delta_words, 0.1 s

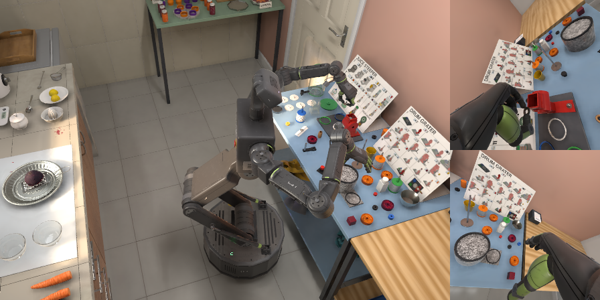R 576 1268 1119, 0 100 0, 100 0 -1, 96, tips 15 -12 123, 21 106 124, 4 106 125, -13 107 122, -28 104 102. L 677 1346 1647, 13 98 12, -69 1 72, 6, tips 18 -31 107, 18 -60 108, 6 -44 65, -10 -42 57, -22 -41 52. Base. Camera 1569, 0 72 69, 100 0 0

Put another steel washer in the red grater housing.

R right 1 tipaway 0 L right 1 tipaway 0 close 6t500497498i501505497m500500500r500500500l501501501 B507524453
